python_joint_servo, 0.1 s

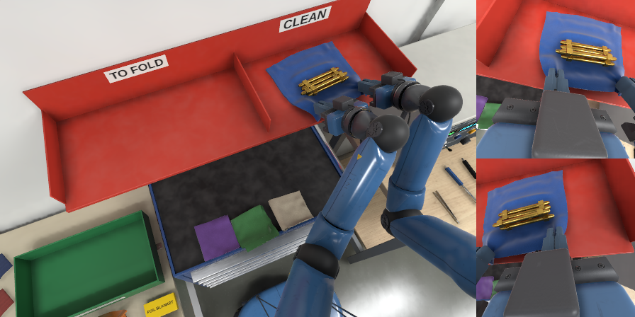R joints 19 26 127 17 -101 -9, 605 -331 370, 80 2 -60, 3 -100 0, 5. L joints -51 43 92 -41 -95 36, 587 -184 370, 80 5 -60, 7 -100 0, 4. Torso joints 844. Base. Camera 244 177 991, 42 -15 -90, -38 -93 -2
right.servo_j([0.336, 0.446, 2.224, 0.297, -1.763, -0.165])
right.gripper.move(0.005)
left.servo_j([-0.897, 0.748, 1.598, -0.724, -1.662, 0.629])
left.gripper.move(0.004)
torso.move(0.844)
base.move(0.000, 0.000, 0.000)

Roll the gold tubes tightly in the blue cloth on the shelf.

right.servo_j([0.324, 0.493, 2.201, 0.277, -1.808, -0.157])
right.gripper.move(0.004)
left.servo_j([-0.878, 0.787, 1.576, -0.692, -1.689, 0.610])
